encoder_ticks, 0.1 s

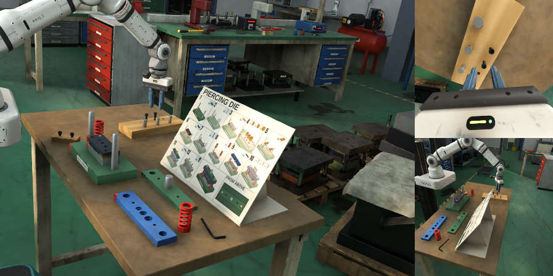R joints -13 55 76 -1 50 -29, 699 142 95, 0 -1 -100, -67 75 -1, 31. Torso joints 608. Base. Camera 40 -1427 652, 47 80 -37, 88 -46 11
1904,2670,2910,2042,2612,1720,31,608,0,0,2048

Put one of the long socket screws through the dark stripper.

1904,2678,2908,2042,2605,1720,31,608,0,0,2048
